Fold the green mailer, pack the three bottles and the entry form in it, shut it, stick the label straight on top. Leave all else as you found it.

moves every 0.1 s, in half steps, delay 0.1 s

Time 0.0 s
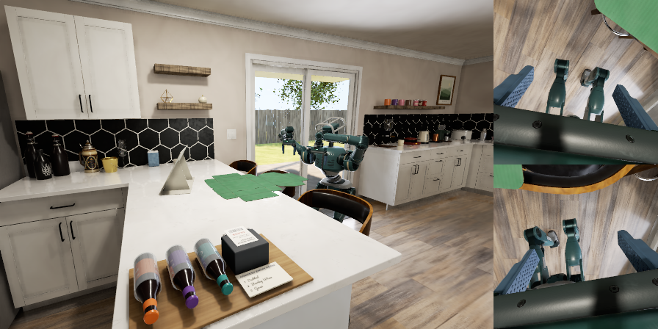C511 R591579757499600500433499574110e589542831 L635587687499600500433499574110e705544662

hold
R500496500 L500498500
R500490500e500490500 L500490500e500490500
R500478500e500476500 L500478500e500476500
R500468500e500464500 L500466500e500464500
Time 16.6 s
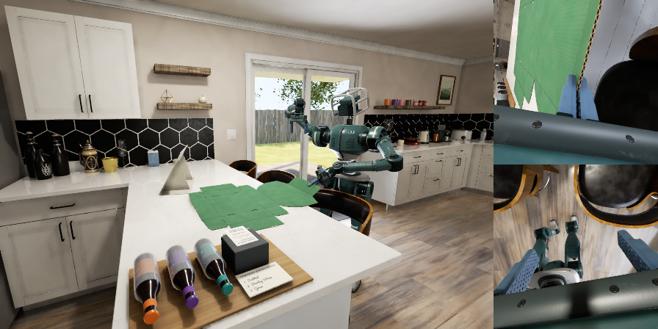C511 R592527675499600500433499574110e590489748 L589604589415551485546585526003e705563570

L430500462
L430502462
L428504461
L428504461501498498500
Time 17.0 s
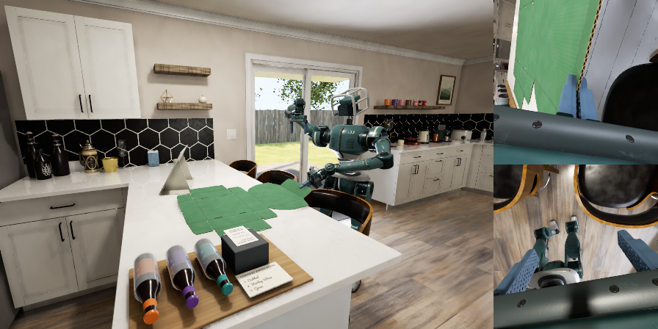C511 R592527675499600500433499574110e590489748 L574604580415551486546585527003e693560573

L429508464
L430518466495498495500
L438526468491500493500
L460516481493500496500
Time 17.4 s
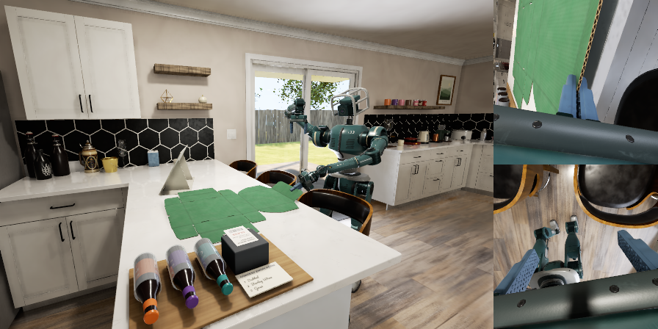C511 R592526675499600500433499574110e590489748 L559606572416552484547584525003e677556581

hold
hold
hold
hold
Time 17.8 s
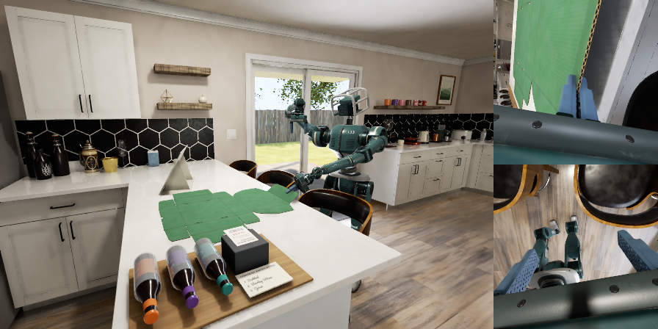C511 R592527675499600500433499574110e590489748 L554607570416552483548585522002e671554586

hold
L512506501505498483522
L521506506510498472531
L525502513510498472500
L528498518507500481500
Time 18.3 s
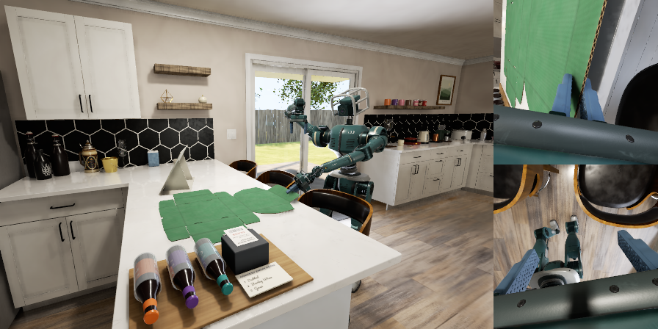C511 R592527675499600500433499574110e590489748 L556608570421559485555580526017e670551586

L533496517505500489500
L539490517504500495513
L546464521
L551436525
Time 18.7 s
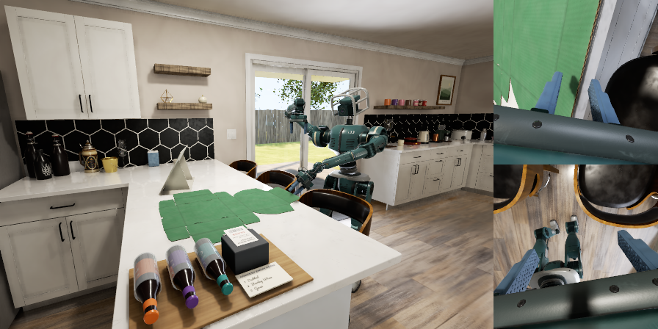C511 R592527675499600500433499574110e590489748 L563607574427567487562573529042e674546582

L555420528
L555416528
L553414525
L553416525
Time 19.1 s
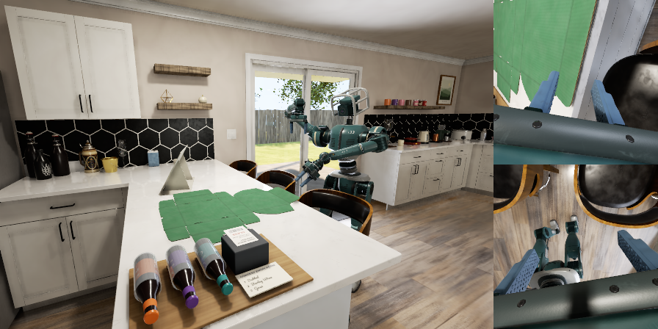C511 R592527675499600500433499574110e590489748 L574592580427567487562573529046e685535573

L553416525
L549422526
L531450517
L511480507
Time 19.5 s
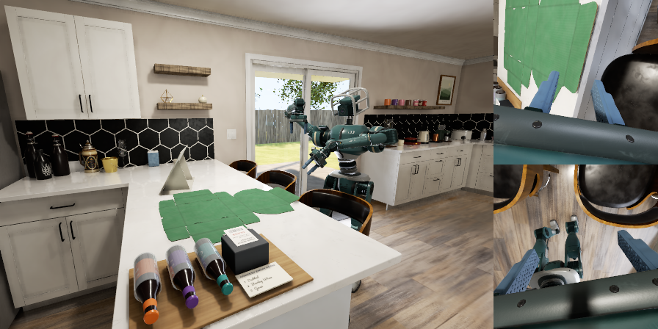C511 R592527675499600500433499574110e590489748 L585575585427567487562573529046e695526569

hold
hold
hold
hold
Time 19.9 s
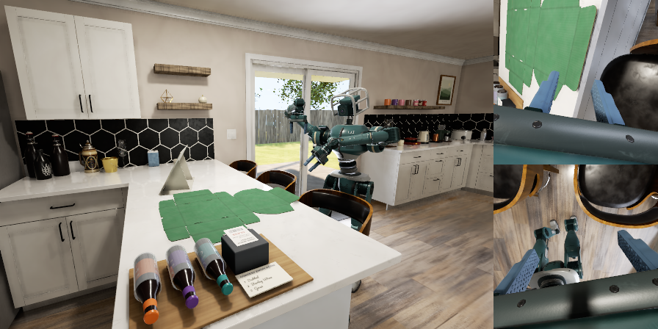C511 R592527675499600500433499574110e590489748 L586573586427567487562573529046e697524569

hold
B500502499
B500505498
B500508497
B501511496
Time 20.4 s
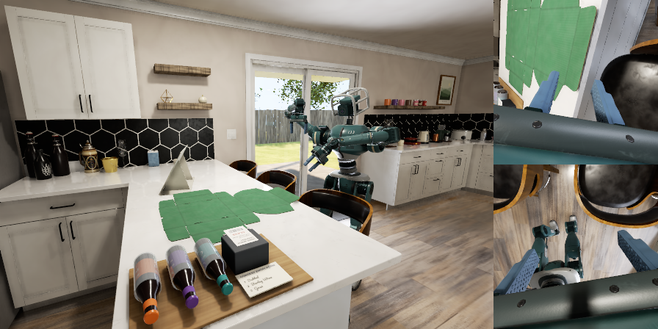C511 R593527674499600500433499574110e591489748 L587573586427567488562573529046e697524568

B501514495
B501517493
B501519492
L500500500498500499500 B501521492
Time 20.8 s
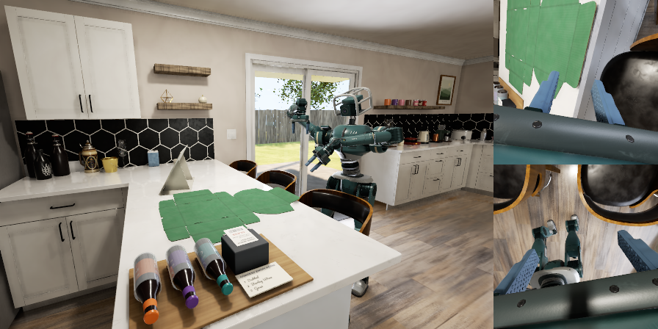C511 R596527671499600500434499575110e596489745 L589573583427567489563573528046e699524564

L500500500 B501523491
B502526490
B502528489
L501500498 B502530488
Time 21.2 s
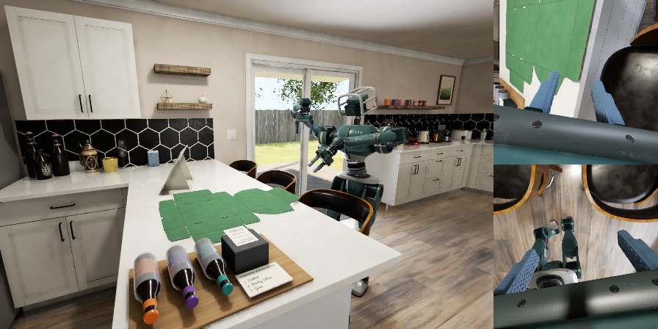C511 R601527667499600500436499577110e603489740 L592573578427567490564573526046e701524556

B502532487
B502534487
B502535487
B503537486
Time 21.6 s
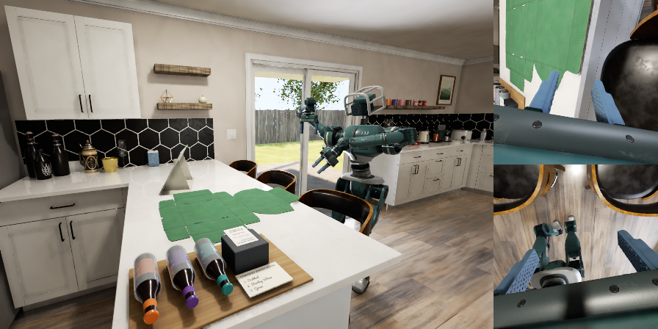C511 R609527660499600500439499579110e613489733 L596573572426567493564573524046e704524546

B503538485
B503539484
B502540484
B503540484
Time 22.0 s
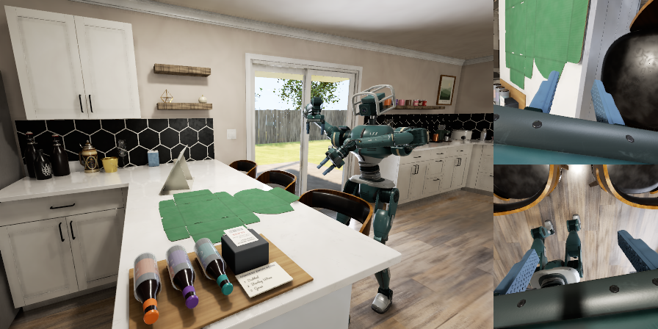C511 R617527651499600500443499582110e625489724 L601573563426567496565573521046e708524533

B503541484
B503541484
B502542484
B503541484
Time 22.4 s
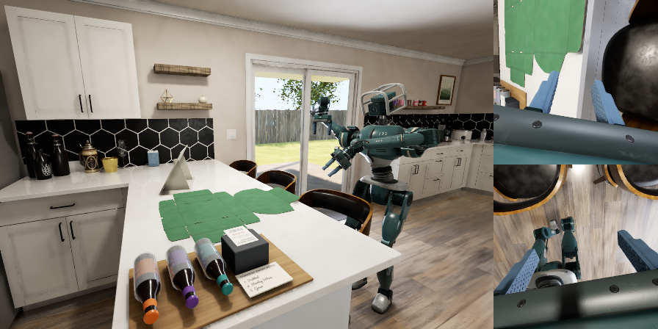C511 R626527641499600500447499585110e637489714 L605573554426567500566573518046e711524519

B503541484
B503540484
B502540485
B502539485
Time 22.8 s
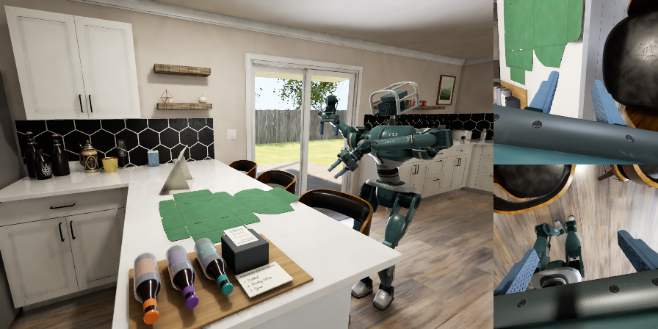C511 R634527630499600500451499587110e649489703 L610573545426567503567573515046e713524505

B503538485
B503537485
B503536486
B502534487
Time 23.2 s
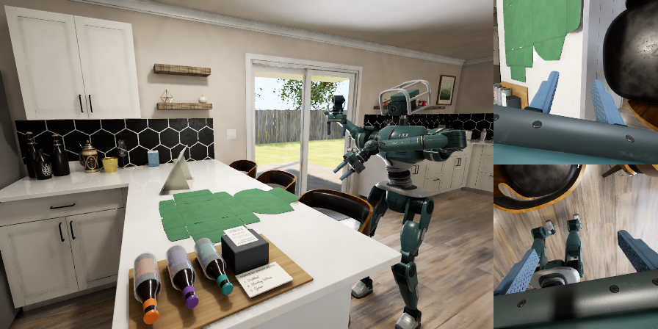C511 R642527620499600500454499589110e659489692 L613573536426567506568573512046e715524491

B502532488
B502530488
B502528489
B501526490
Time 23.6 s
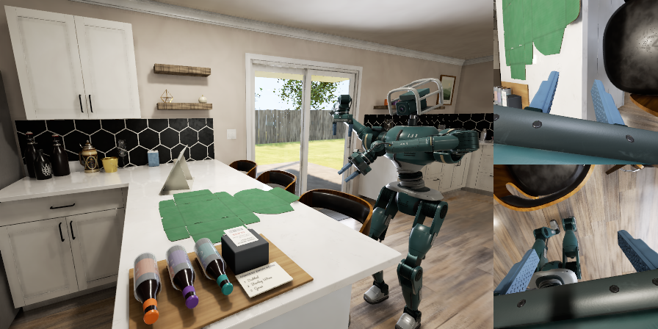C511 R648527611499600500458499591110e668489682 L616573528427567509568573509046e716524480

B501524491
B501521491
B501519492
B501517494
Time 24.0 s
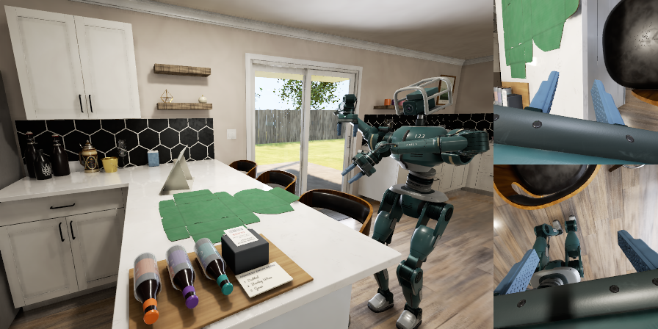C511 R652526605499600500460499592110e674489675 L618573523427567511568573507046e717524471

B501514495
B501511496
B501508496
B500505498
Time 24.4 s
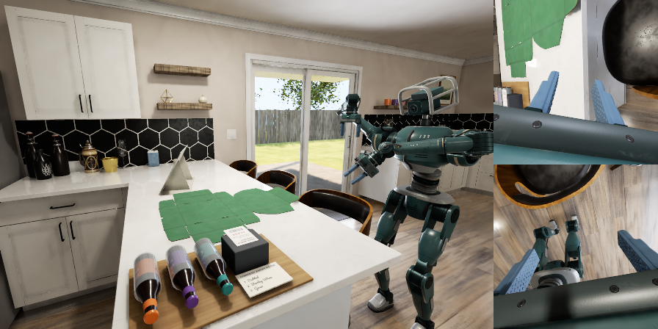C511 R654526601499600501462499592110e677489671 L619573519427567512568573506046e717524466

B500503499
hold
B501502499
B501504498
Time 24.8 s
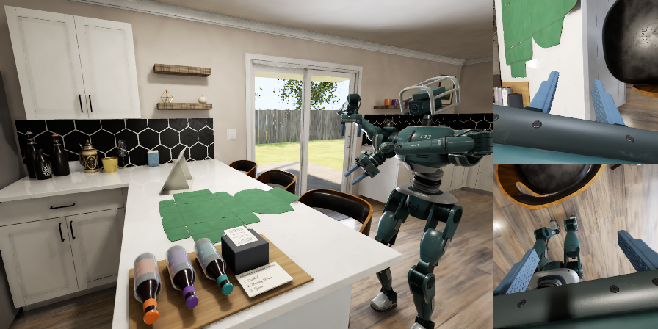C511 R655527600499600500462499593110e678489669 L619573518427567513568573506046e717524465

B502506497
B502508497
B503509496
B504511495
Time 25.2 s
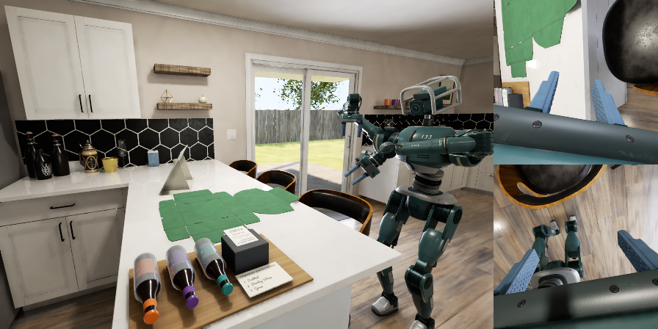C511 R655527598499600500463499593110e679489668 L619573517427567513568573505046e716524463

B505513494
B505515494
B505517493
B506518492
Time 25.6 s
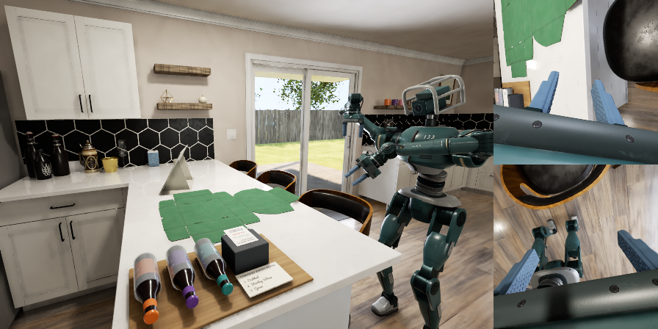C511 R656527594499600500464499593110e681489663 L618573514427567514568573504046e715524458

B506520491
B507521491
B508523490
B508524490
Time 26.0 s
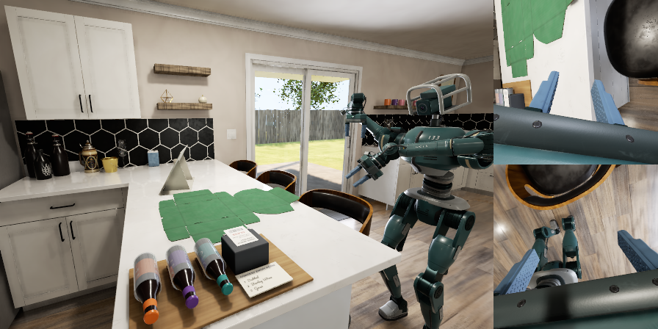C511 R657527588499600500467499594110e683489657 L617573509428567516569573502046e712524451

B508526489
B509528488
B510529487
B510530487
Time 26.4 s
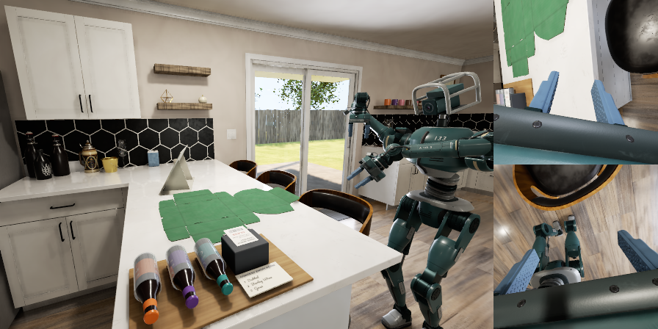C511 R658527580499600500470499595110e687489648 L616573502428567518569573500046e709524441

B511531487
B511533486
B511534485
B511535485
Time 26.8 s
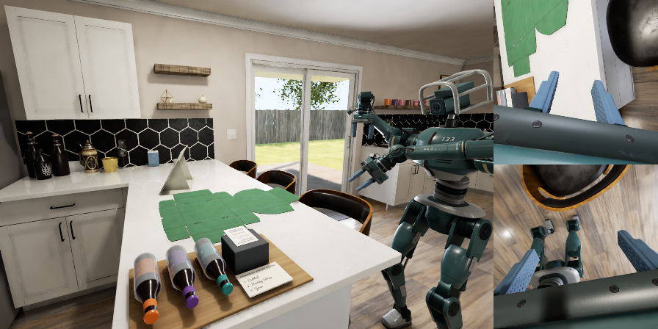C511 R659527570499600500473499596110e690489637 L613573494429567521568573498046e704524429

B512536485
B513537484
B513538483
B513538483
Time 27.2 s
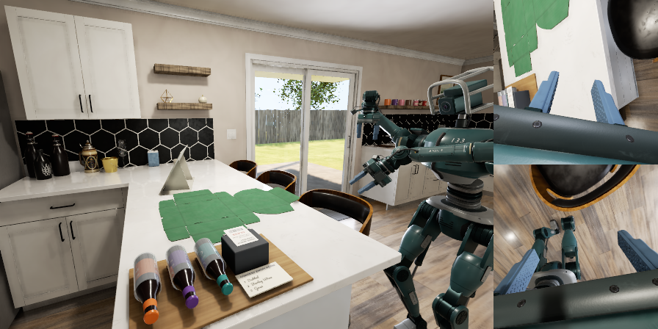C511 R659527559499600500478499598110e694489624 L611573484430567524568573494046e698524416

B513539483
B514540483
B514541483
B514541483
